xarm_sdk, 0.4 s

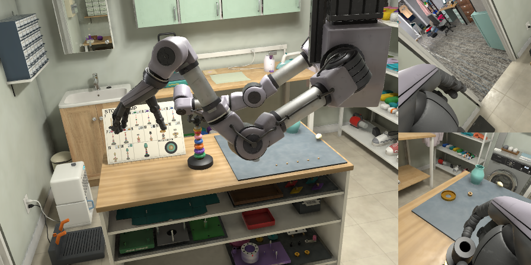R 601 -320 240, 24 -29 -93, -83 -55 -4, 17, tips 15 23 108, 23 66 109, 5 45 63, -12 42 56, -28 39 52. L 593 425 535, 0 0 -100, -100 0 0, 96, tips 15 12 123, 26 -105 124, 5 -106 125, -16 -106 122, -40 -102 103. Base. Camera 254 1270 901, 19 -89 -41, -98 -18 -8
right.set_servo_cartesian([601.4, -319.8, 240.2, -177.2, -22.1, -57.3])
right.set_gripper_position(150)
right.move_thumb(14.7, 23.3, 108.1)
right.move_index(22.6, 65.8, 109.4)
right.move_middle(5.0, 44.7, 62.6)
right.move_ring(-11.7, 42.4, 56.2)
right.move_little(-27.6, 39.4, 51.8)
left.set_servo_cartesian([592.6, 424.5, 535.1, -180.0, 0.0, -90.0])
left.set_gripper_position(850)
left.move_thumb(15.0, 12.0, 123.1)
left.move_index(25.9, -105.4, 124.4)
left.move_middle(5.0, -106.2, 125.3)
left.move_ring(-16.1, -106.4, 121.7)
left.move_little(-39.7, -102.0, 103.2)
base.move(0.0, 0.0, 0.0)

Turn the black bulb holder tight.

right.set_servo_cartesian([603.1, -319.3, 239.6, -176.8, -21.8, -36.0])
right.set_gripper_position(173)
right.move_thumb(15.6, 22.6, 108.2)
right.move_index(22.8, 69.8, 109.2)
right.move_middle(5.0, 43.4, 72.1)
right.move_ring(-11.7, 40.2, 62.5)
right.move_little(-27.5, 37.2, 57.1)
left.set_servo_cartesian([592.6, 424.5, 534.9, -180.0, 0.0, -90.0])
